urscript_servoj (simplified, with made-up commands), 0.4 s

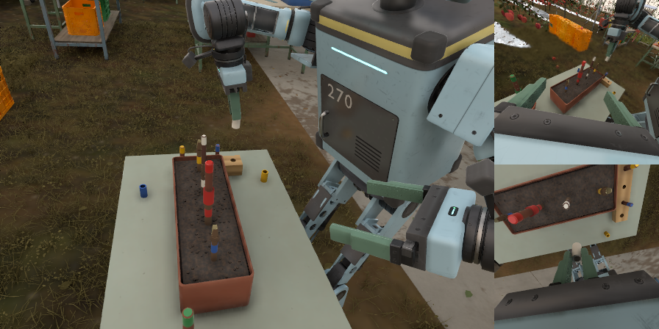R joints 115 33 -85 112 -71 95 96, 379 -103 362, -16 4 -99, -27 -96 0, 18. L joints 23 51 23 121 -66 79 -37, 397 305 419, 36 -87 -35, -92 -38 1, 110. Torso joints 472. Base. Camera 701 493 706, -43 -69 -59, -88 47 9
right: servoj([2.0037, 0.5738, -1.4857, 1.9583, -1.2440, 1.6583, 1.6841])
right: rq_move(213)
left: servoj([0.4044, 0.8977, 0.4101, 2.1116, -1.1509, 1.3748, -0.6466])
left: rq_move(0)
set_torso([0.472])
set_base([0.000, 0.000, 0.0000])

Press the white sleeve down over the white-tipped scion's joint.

right: servoj([2.0007, 0.5372, -1.4876, 1.8681, -1.2563, 1.6721, 1.6324])
right: rq_move(235)
left: servoj([0.4035, 0.8974, 0.4117, 2.1108, -1.1499, 1.3756, -0.6477])
set_base([0.000, 0.000, 0.0001])
